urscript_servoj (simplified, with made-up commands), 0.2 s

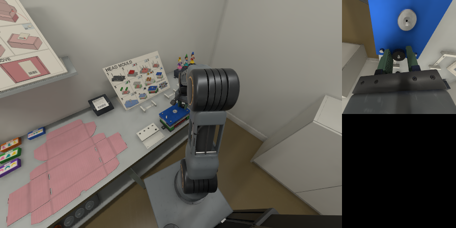R joints 24 14 110 0 56 -148, 435 -170 100, 0 0 -100, 84 55 0, 34. Torso joints 367. Base. Head -27 49. Camera 9 131 611, 58 -30 -76, -45 -89 0
servoj([0.4252, 0.2468, 1.9141, 0.0012, 0.9788, -2.5764])
rq_move(163)
set_torso([0.367])
set_base([0.000, 0.000, 0.0000])
set_head([-0.4682, 0.8581])

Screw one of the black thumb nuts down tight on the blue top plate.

servoj([0.4252, 0.2474, 1.9139, 0.0013, 0.9790, -2.5977])
rq_move(255)
set_base([0.000, 0.000, -0.0001])
